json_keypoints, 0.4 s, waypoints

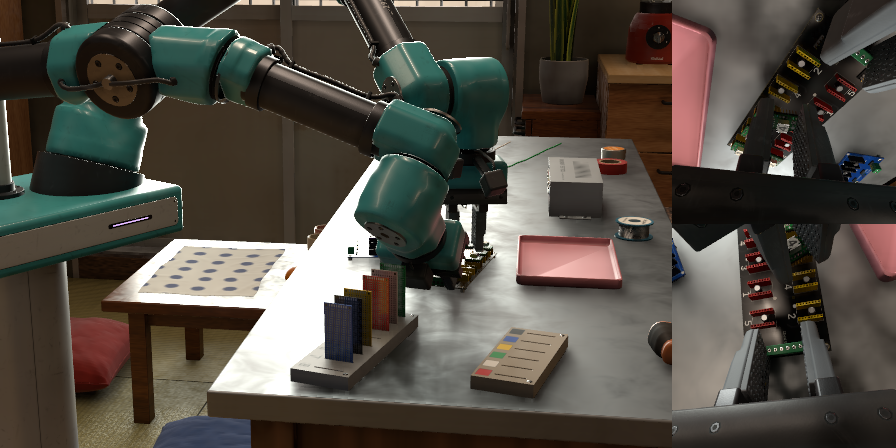R 764 103 25, -26 74 -62, 94 33 0, 29. L 756 178 50, 0 0 -100, -75 -67 0, 20. Camera 1531 -983 426, -63 74 -25, 76 65 -1
{"right": {"points": [795.0, 14.6, 100.1, 740.5, 95.0, 25.4, 787.1, 111.4, 25.3]}, "left": {"points": [756.4, 177.8, 170.1, 741.3, 164.9, 50.1, 770.8, 191.2, 50.1]}}

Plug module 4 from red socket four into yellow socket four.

{"right": {"points": [794.4, 14.8, 92.9, 753.1, 99.9, 18.4, 772.4, 106.7, 18.3]}, "left": {"points": [764.9, 170.7, 160.2, 755.2, 167.5, 40.2, 773.9, 174.6, 40.2]}}
